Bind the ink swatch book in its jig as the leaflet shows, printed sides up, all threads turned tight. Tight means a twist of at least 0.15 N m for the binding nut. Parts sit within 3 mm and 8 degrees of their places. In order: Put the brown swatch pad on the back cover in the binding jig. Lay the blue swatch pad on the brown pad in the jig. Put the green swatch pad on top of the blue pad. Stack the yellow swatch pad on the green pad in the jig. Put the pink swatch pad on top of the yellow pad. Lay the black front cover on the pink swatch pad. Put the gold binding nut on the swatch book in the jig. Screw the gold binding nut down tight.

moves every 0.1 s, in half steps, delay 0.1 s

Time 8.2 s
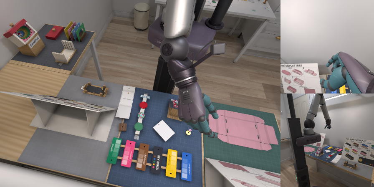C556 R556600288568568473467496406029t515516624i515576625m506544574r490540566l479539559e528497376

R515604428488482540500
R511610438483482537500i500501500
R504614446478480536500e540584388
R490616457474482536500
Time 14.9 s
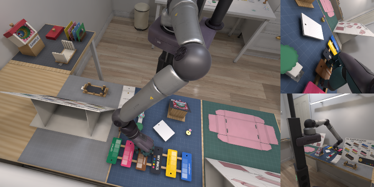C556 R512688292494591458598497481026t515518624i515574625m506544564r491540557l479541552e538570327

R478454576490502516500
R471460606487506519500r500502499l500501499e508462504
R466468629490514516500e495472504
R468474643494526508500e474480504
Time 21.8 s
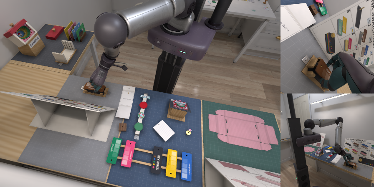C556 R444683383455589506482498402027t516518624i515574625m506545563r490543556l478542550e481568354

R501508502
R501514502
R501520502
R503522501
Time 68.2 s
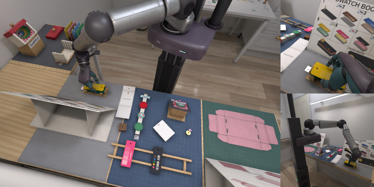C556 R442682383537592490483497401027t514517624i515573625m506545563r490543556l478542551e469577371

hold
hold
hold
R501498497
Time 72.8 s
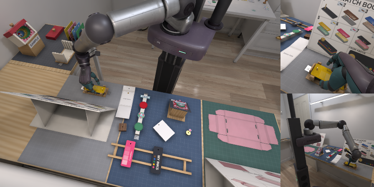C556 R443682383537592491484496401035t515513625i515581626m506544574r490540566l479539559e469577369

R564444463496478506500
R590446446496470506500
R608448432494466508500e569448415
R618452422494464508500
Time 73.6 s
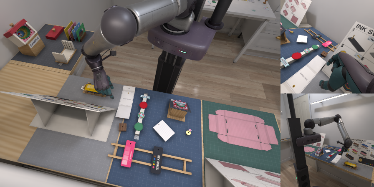C556 R474666361531595498520492402035t515513625i515581626m506544574r490540566l479539559e493558345

R608468398498462507500e625448437
R604472393498460507500e628452446
R599476388498460507500e625454458
R595480383500458506500e622460467
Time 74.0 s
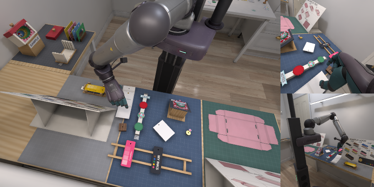C556 R491662343526596504541492409035t515513625i515581626m506544574r490540566l479539559e513550336

R589484379501456508500e618468475
R580488376501454508500e606484478
R571496374500452506500
R555504377502450506500
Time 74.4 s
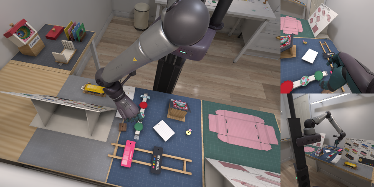C556 R505660323520597511564495423035t515513625i515581626m506544574r490540566l479539559e531546332

R536514383503448503500
R513524395503448503500
R490534411503450503500
R470542428503452501500
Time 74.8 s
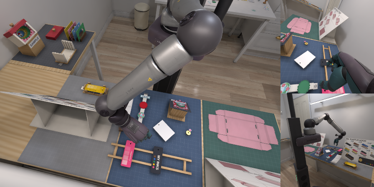C556 R509663306515597517581498442035t515513625i515581626m506544574r490540566l479539559e536551330

R454548443504456501500
R447554458504458499500
R443556468503460497500
R452554480501464497500
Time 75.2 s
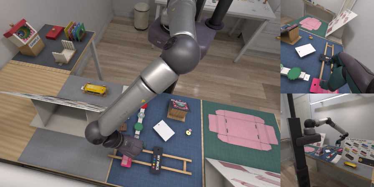C556 R500672296509597524594499467035t515513625i515581626m506544574r490540566l479539559e527570328

R463544489499470496500
R478532497499480496500
R489516499499488498500
R496506501
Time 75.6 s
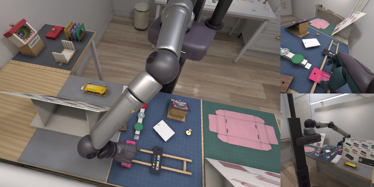C556 R495678295508596525598497481035t515513625i515581626m506544574r490540566l479539559e519581330

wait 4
R499498503
R497498503
hold
hold
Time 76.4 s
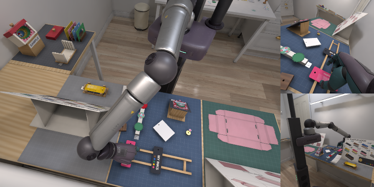C556 R495679294507596525598497481035t515513625i515581626m506544574r490540566l479539559e519582331

hold
hold
R501512504
R501524504498500501500
R501536502
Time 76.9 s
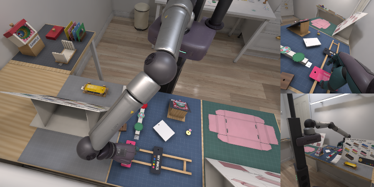C556 R495680295507596525598497482035t515513625i515581626m506544574r490540566l479539559e519583331

R501540502
R499538503
R499534503
R499526503
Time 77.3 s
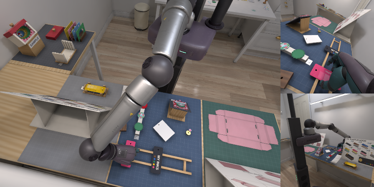C556 R495686295507597525598498481035t515513625i515581626m506544574r490540566l479539559e517588332

R501520504
hold
hold
hold
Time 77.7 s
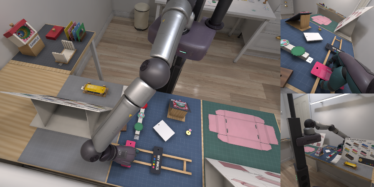C556 R495689295507597525598498482035t515513625i515581626m506544574r490540566l479539559e516591333

Rt500505500i500495500
hold
Ri500495500
Rt500504500i500494500
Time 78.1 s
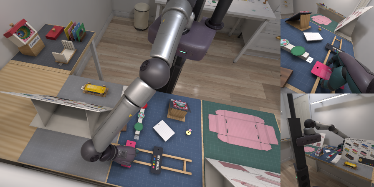C556 R495689295507597525598498481028t515517625i515576626m506544574r490540566l479539559e516591333

Rt500501500i500498500
Rt500504499i500495499m500500499r500500499
Rt501509498i501491498m500500497r500500497l500500497
Rt501510498
Rt501511499i501490499m500500497r500500497l501500497
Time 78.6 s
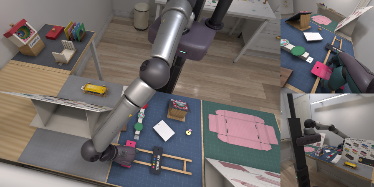C556 R495689295507597525598498481026t515518624i515574625m506544572r490540564l479539557e516591333

Rm500500497r500500497l501501498
Rt500510499m500500497l501501498
Rm500500497r500500497l500500498
Ri501490498m500500497r500501497l500500498
hold
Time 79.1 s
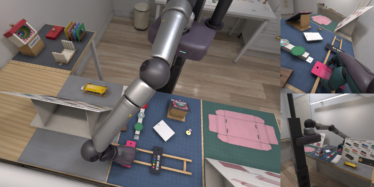C556 R495689295507597525598498481026t515518625i515575626m506544568r490540561l479540555e516591333

Rm500500497r500501497l500501498
R501490502
R501476502
R506454504m500501498r500501499l500501498
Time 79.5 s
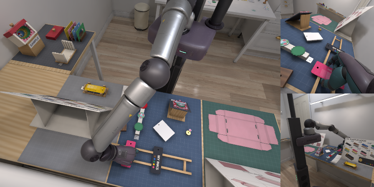C556 R495689295507597525598498481026t515518625i515575625m506544565r490541557l478541552e516590333

R518432511497500499500
R532416521495500497500
R544408532492500496500r499501499
R544410547493506498500
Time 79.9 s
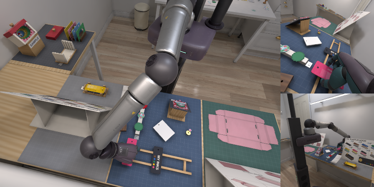C556 R498678296508597523598497481026t515518625i515575625m506545563r490542556l478542551e524576329

R540418561494514500500
R530428574496524501500
R517440587496534501500
R503450600496540501500
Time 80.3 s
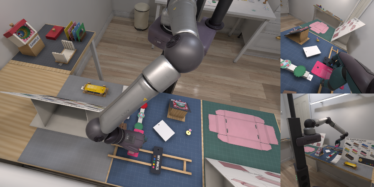C556 R505665305509598518596496473026t515518625i515575625m506545563r489542556l478542550e533558328

R489460611496546501500
R476470621497548503500
R464478629497552503500e466462517
R452486633497554503500
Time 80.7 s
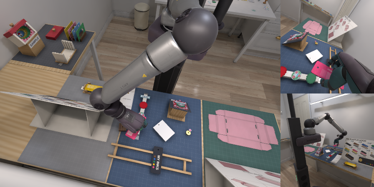C556 R503659320512598513588496452026t515518625i515575625m506545563r489542556l478542550e533549331

R442494634498554501500
R432500633498554501500
R425506631500554500500
R418510625500554500500
